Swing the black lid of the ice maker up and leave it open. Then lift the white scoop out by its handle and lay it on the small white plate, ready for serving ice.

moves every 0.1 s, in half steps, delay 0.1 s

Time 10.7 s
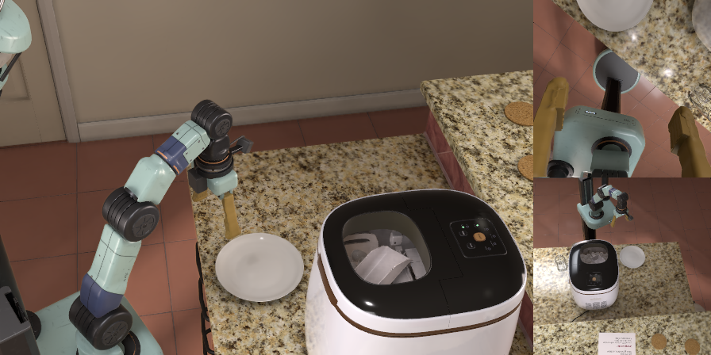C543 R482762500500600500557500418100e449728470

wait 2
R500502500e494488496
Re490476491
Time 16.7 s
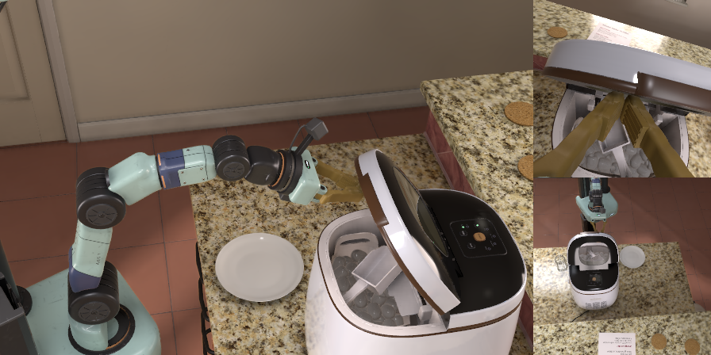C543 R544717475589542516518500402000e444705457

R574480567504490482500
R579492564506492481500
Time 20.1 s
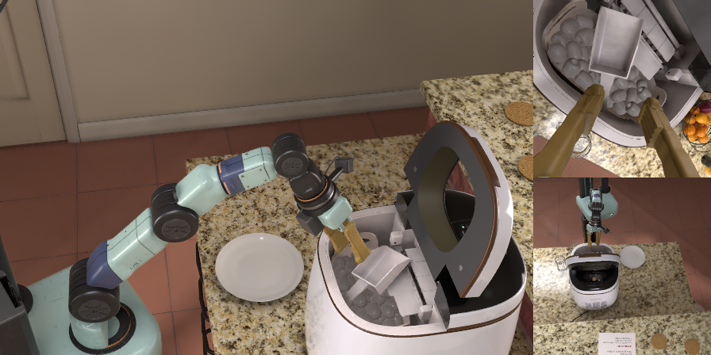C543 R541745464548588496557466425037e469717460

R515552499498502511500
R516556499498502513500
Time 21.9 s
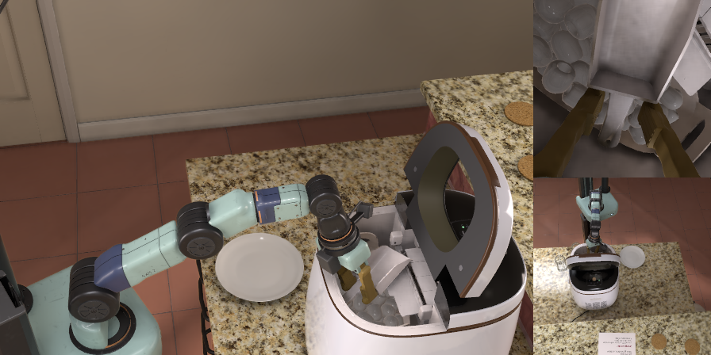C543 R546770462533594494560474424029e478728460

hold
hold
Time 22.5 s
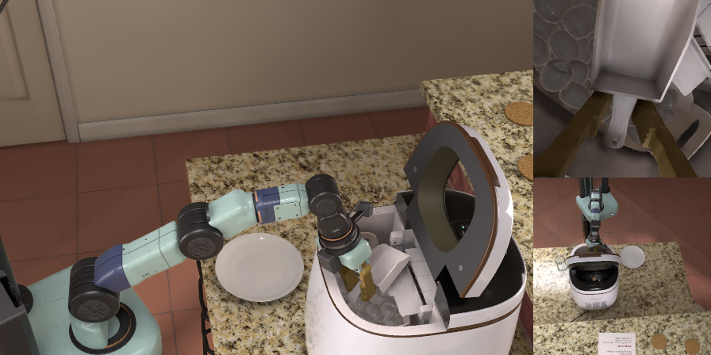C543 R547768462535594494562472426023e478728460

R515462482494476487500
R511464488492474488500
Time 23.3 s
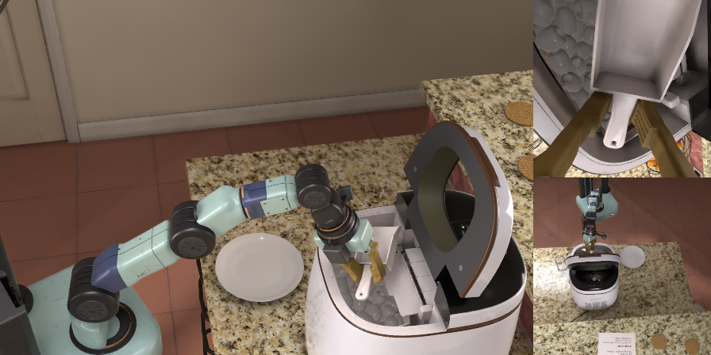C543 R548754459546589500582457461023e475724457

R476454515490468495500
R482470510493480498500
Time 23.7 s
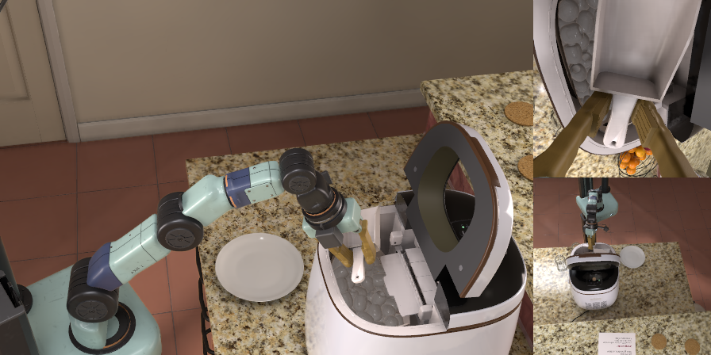C543 R544746462548587503586453479023e471719457

hold
hold
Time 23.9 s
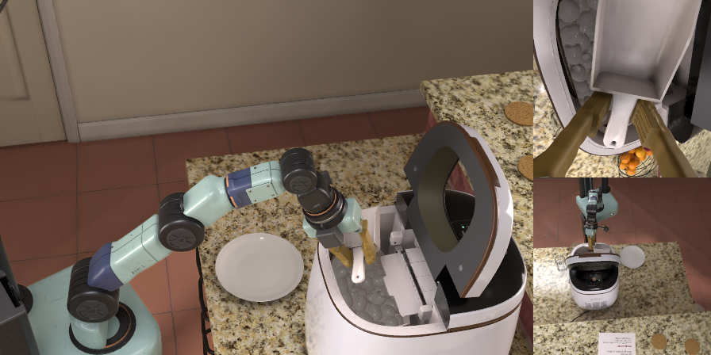C543 R544747462548588503586453479023e471720457

hold
R487498517503502501500
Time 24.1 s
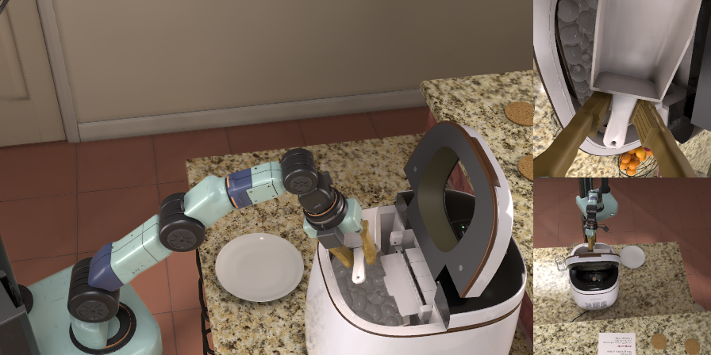C543 R544747462548588503586454479023e471720457

R475496538504502505500
R460494561505502509500
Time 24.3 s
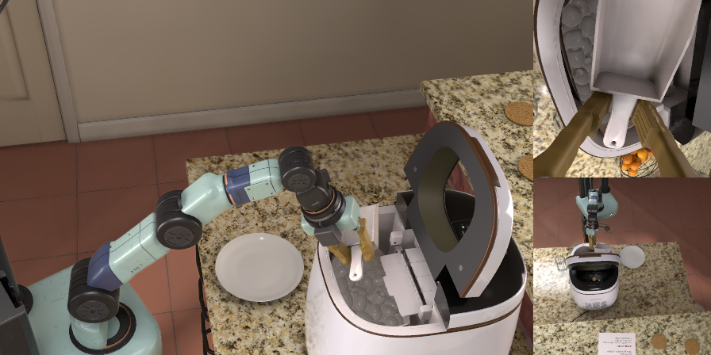C543 R543746464547588503586454478023e470719458

R449496579508502512500
R444500587508502512500
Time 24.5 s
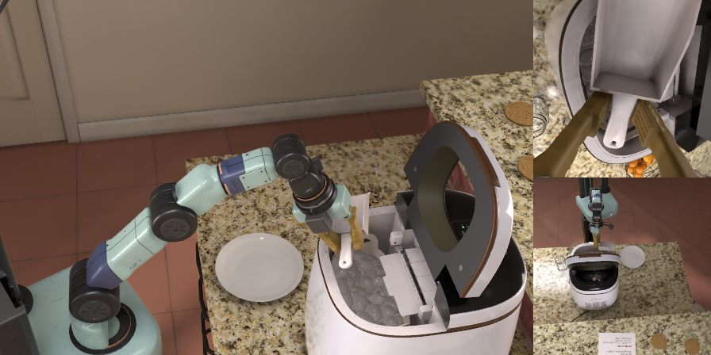C543 R538746471545589505587458476023e468717460

R441508586507502514500
R442524584503500516500
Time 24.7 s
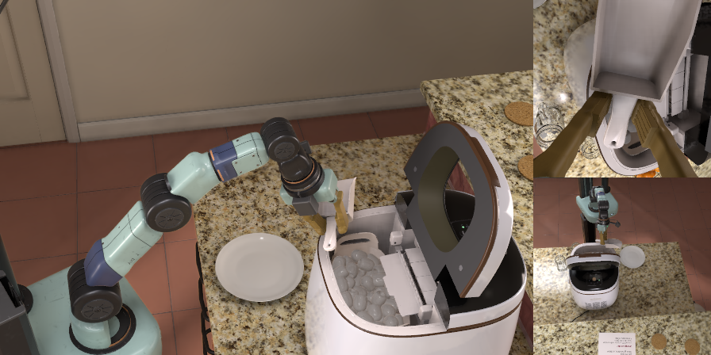C543 R532746481541591506589462474023e465715463

R445540578503500516500
R451558572501500516500
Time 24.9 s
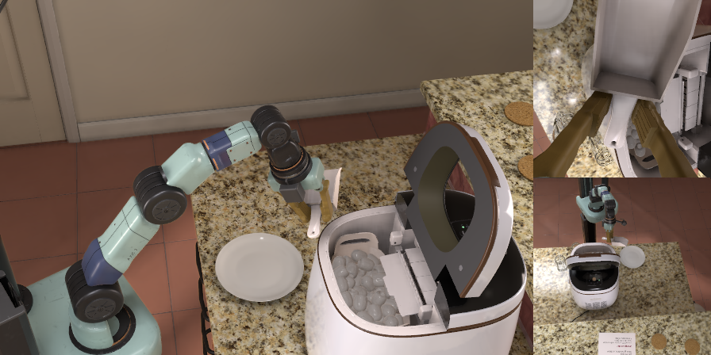C543 R528748488537593507590466474023e463714466

R455568564499500515500
R459578559499500515500
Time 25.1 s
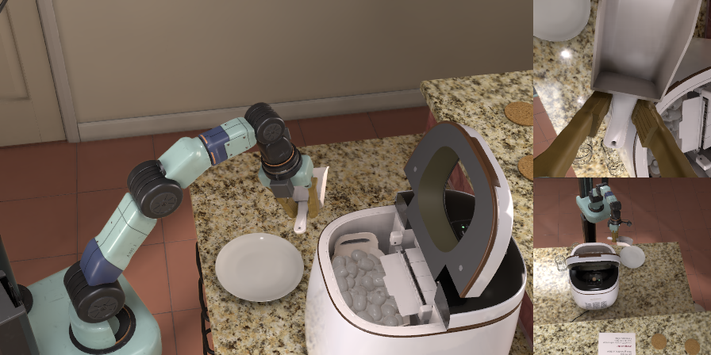C543 R521756497531595507592472474023e461713469

R463584553498500513500
R468588547496500512500
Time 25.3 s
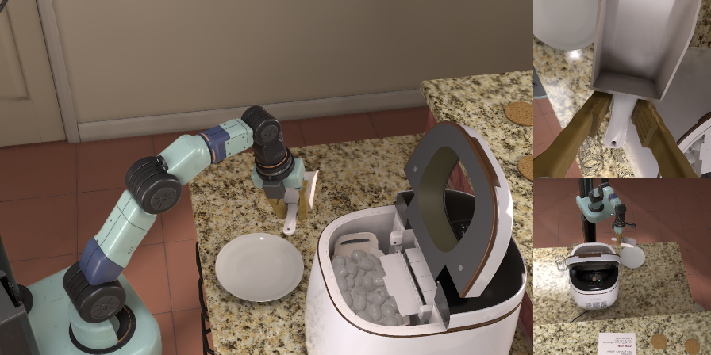C543 R517764503526596506594476474023e460714472

R469588545494500513500
R469590545494500513500
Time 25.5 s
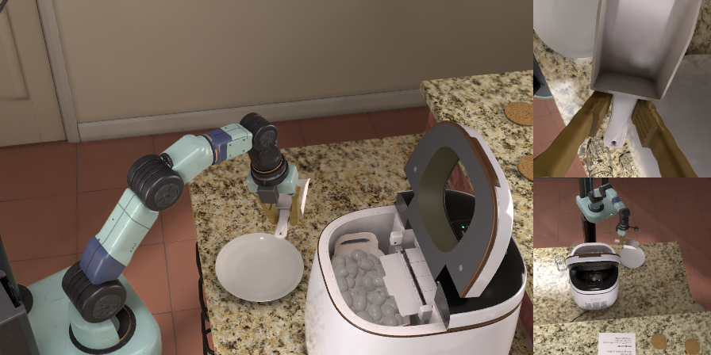C543 R514774508522598503594480474023e460715475

R469590545495498510500
R469590545494498508500
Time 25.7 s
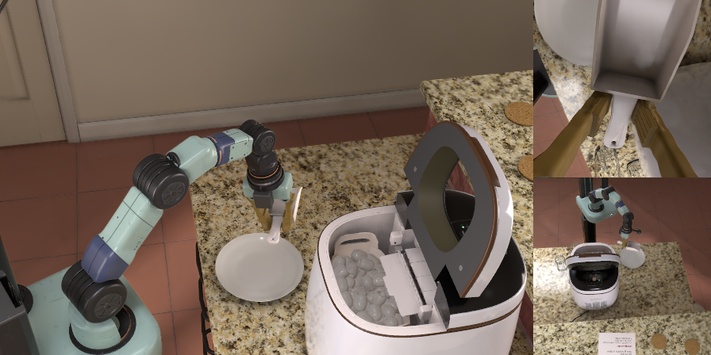C543 R510783513518598500595483475023e462718479

R470588542493500509500
R473588539493500509500
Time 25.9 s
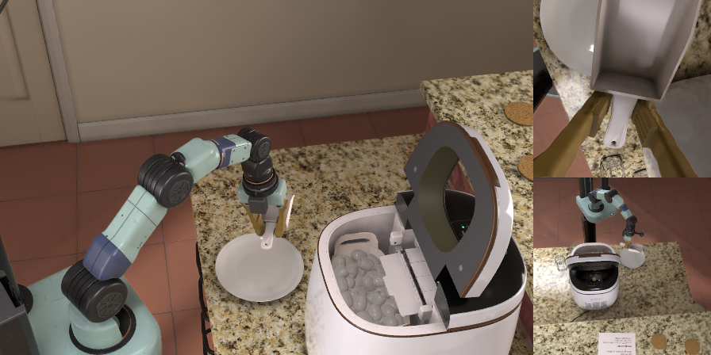C543 R507793518515599498596485476023e463722483

R476590534494500508500
R481590526496500506500
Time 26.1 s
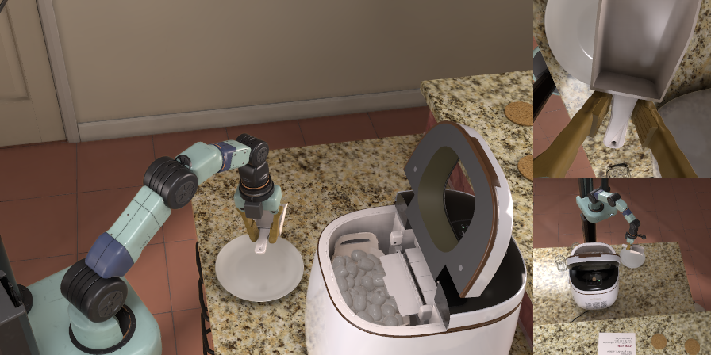C543 R504802522511599494596488476023e464728488

R489590517495500504500
R494588508497500503500
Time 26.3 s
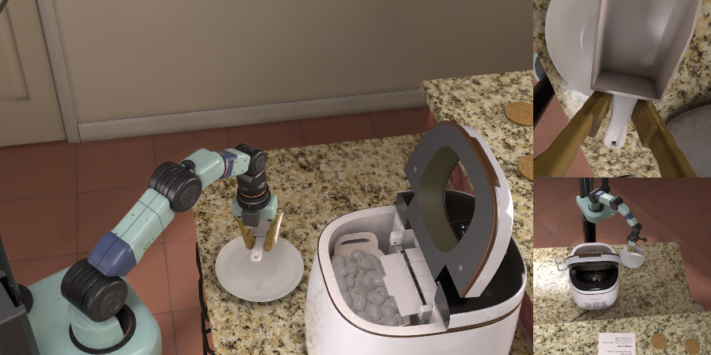C543 R502812524509599492597489476023e465735492

R499582503499500503500
R500568500499500503500
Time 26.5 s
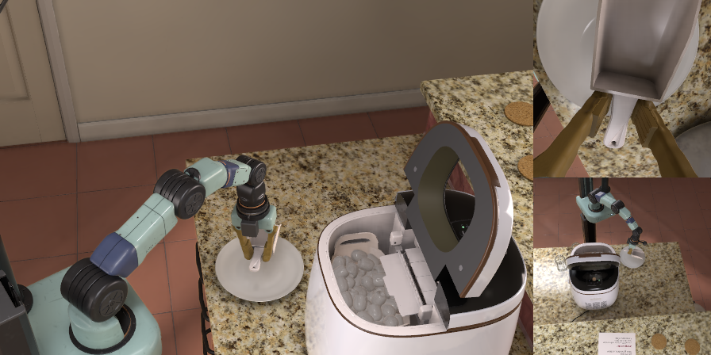C543 R502822525508599491597490476023e467742494

R502552499
R502536499
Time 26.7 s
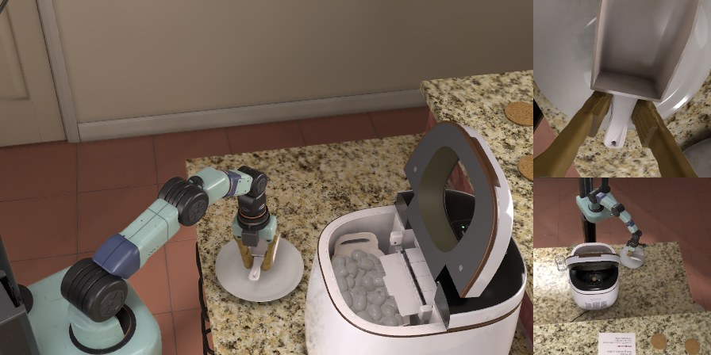C543 R502829525507599490597491476023e468747496

R500524500
R500514500
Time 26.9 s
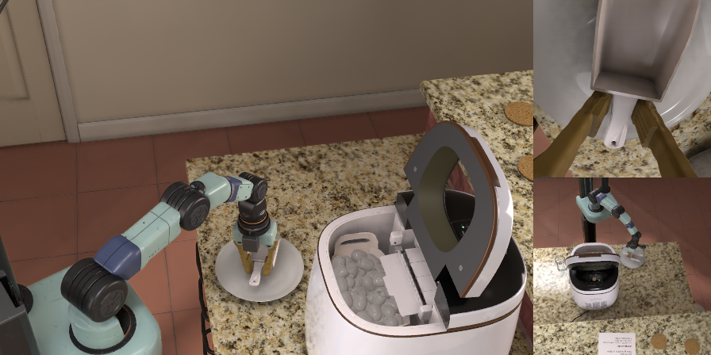C543 R502832525507599490597491476023e468751496

hold
hold
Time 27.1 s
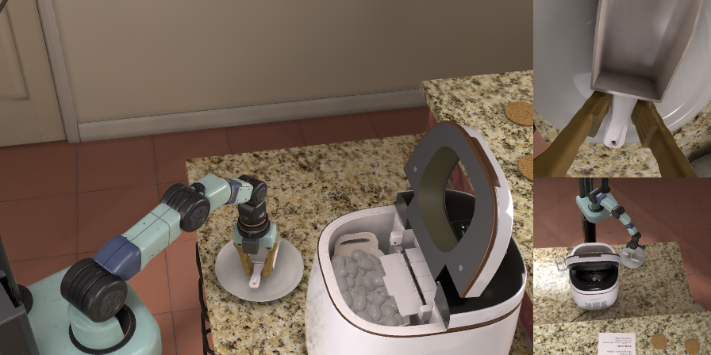C543 R502833525507599490597491476023e468752496

R500500500500500500522
hold
hold
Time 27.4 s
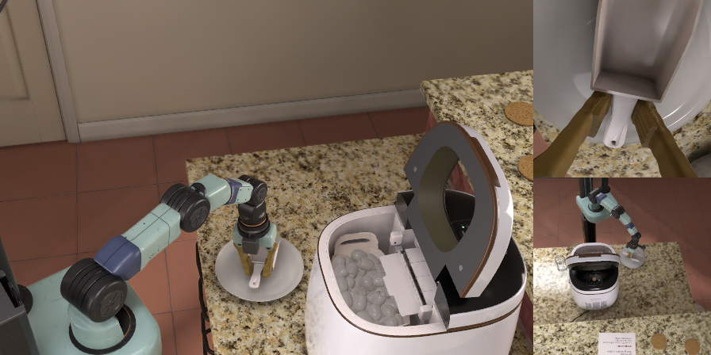C543 R502833525507599491597491476023e468752496

hold
hold
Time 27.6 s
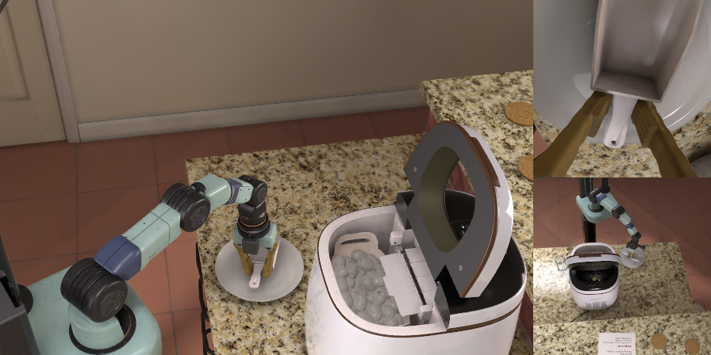C543 R502833525507599491597491476026e468752496

hold
R500498500500500500540
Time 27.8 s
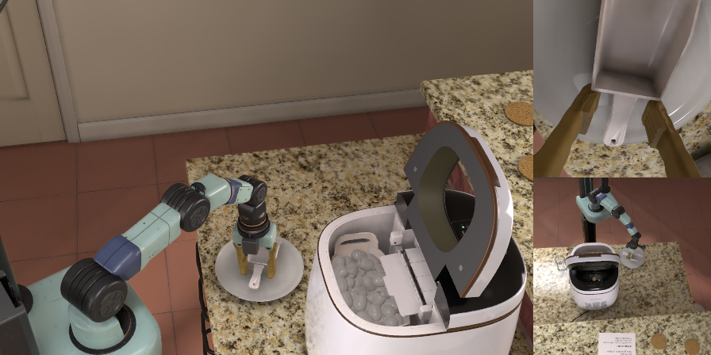C543 R502833525507599491597491476045e468752496

R500482500500500500540
R498462501500500500540
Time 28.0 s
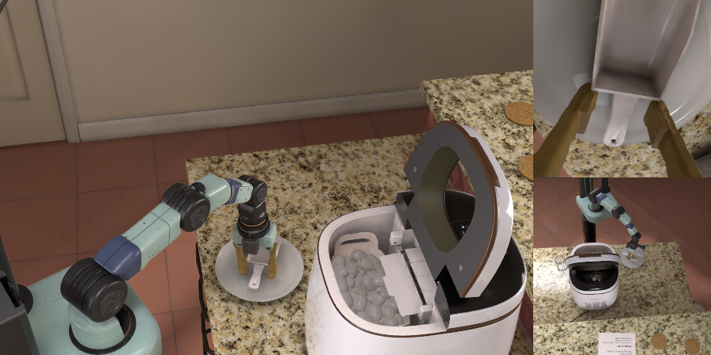C543 R502833525507599491597491476059e468752496

R494444500500500500517
R492430494
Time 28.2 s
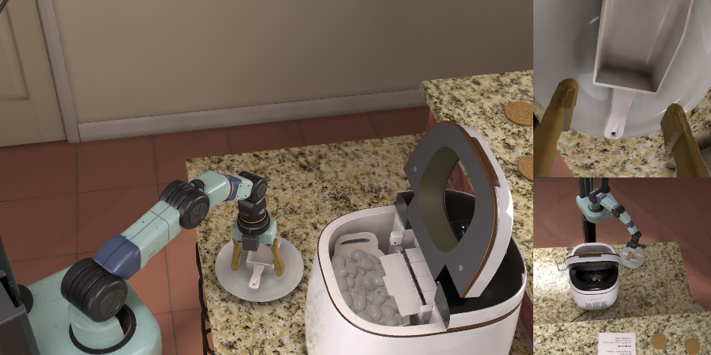C543 R502829525507599491597491476085e468749496

R490420489
R488416483
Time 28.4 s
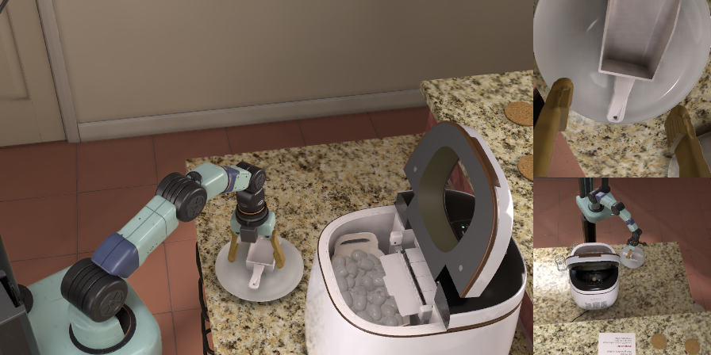C543 R501822525507599491597491476100e467742495

R490428482
R492448484
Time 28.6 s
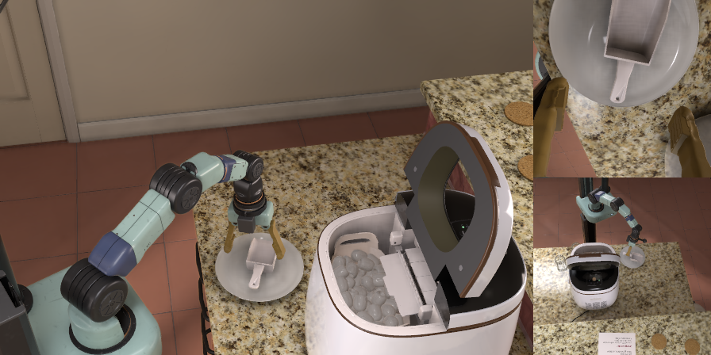C543 R500813524508599491597490476100e465735493

R495474491
hold
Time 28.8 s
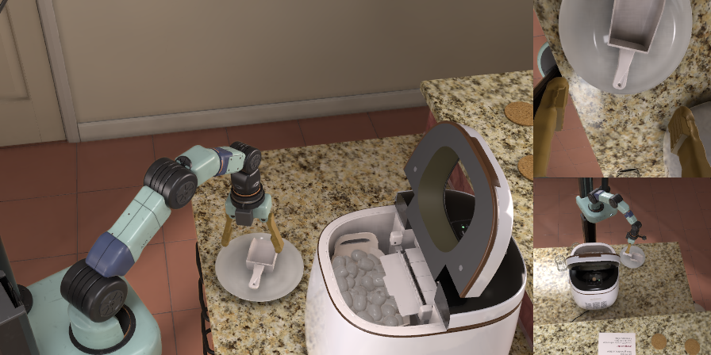C543 R499807522508599491597490476100e463731491

R500500500
hold
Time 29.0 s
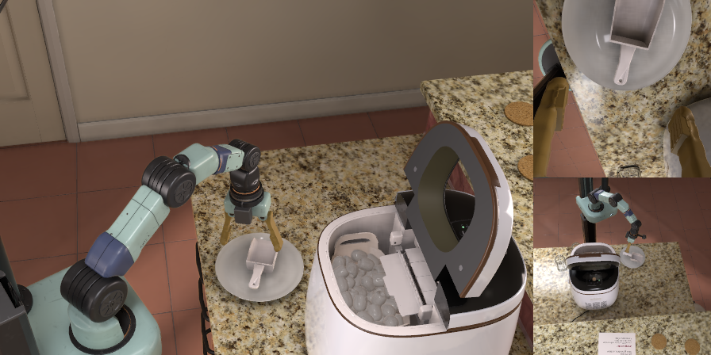C543 R498806521507599491597491476100e463730490

hold
hold
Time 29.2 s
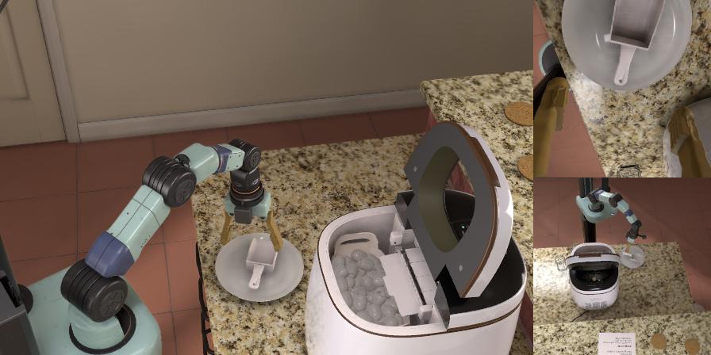C543 R499806522507599491597491476100e463730490

hold
hold
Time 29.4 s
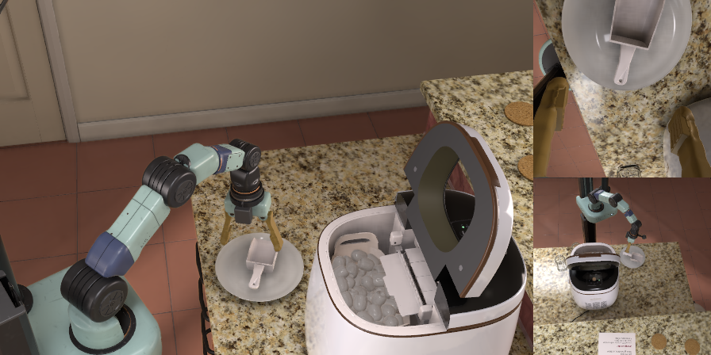C543 R498806521507599491597491476100e463730490

hold
hold
